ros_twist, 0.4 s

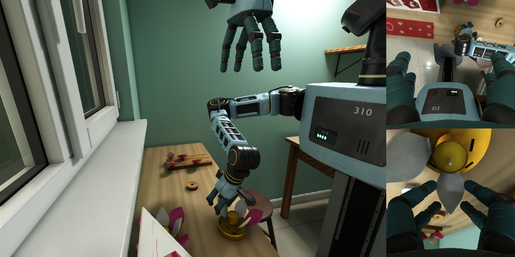R 404 -151 65, 15 -34 -93, 91 42 0, 37, tips 19 -27 131, 19 27 131, -19 23 131, -19 -23 130. L 411 -28 512, 0 0 -100, 0 -100 0, 112, tips 19 66 131, 19 -66 131, -19 -66 131, -19 66 131. Base. Camera 631 314 498, -27 -92 -30, -96 29 -3

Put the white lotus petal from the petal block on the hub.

right_twist: {linear: {x: 0.001, y: 0.000, z: -0.001}, angular: {x: 0.00, y: 0.00, z: 0.00}}
right_gripper: {position: 0.042}
right_thumb: {thumb_x: 0.000, thumb_y: -0.013, thumb_z: 0.001}
right_index: {index_x: 0.000, index_y: 0.018, index_z: 0.002}
right_middle: {middle_x: 0.000, middle_y: 0.010, middle_z: 0.000}
right_ring: {ring_x: 0.000, ring_y: -0.010, ring_z: 0.000}
left_twist: {linear: {x: 0.000, y: 0.000, z: 0.000}, angular: {x: 0.00, y: 0.00, z: 0.00}}
left_gripper: {position: 0.112}
left_thumb: {thumb_x: 0.000, thumb_y: 0.000, thumb_z: 0.000}
left_index: {index_x: 0.000, index_y: 0.000, index_z: 0.000}
left_middle: {middle_x: 0.000, middle_y: 0.000, middle_z: 0.000}
left_ring: {ring_x: 0.000, ring_y: 0.000, ring_z: 0.000}
cmd_vel: {linear: {x: 0.000, y: 0.000}, angular: {z: 0.000}}
